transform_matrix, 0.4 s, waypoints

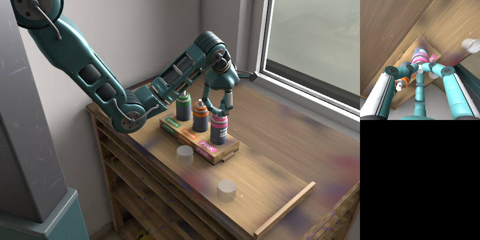R 410 -299 161, 0 0 -100, -95 30 0, 9, tips 0 -12 151, 11 7 151, -11 6 151. Base. Camera -454 -481 769, 76 27 -59, 32 -95 -2
matrix: -0.298 -0.955 -0.002 0.410 -0.955 0.298 -0.002 -0.299 0.002 0.001 -1.000 0.161; gripper: 0.009; thumb: 0.000 -0.012 0.151; index: 0.011 0.007 0.151; middle: -0.011 0.006 0.151
base: 0.000 0.000 0.000

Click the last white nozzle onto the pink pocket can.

matrix: -0.298 -0.955 -0.002 0.409 -0.955 0.298 -0.001 -0.299 0.001 0.002 -1.000 0.157; gripper: 0.011; thumb: 0.000 -0.014 0.151; index: 0.012 0.007 0.151; middle: -0.012 0.006 0.151
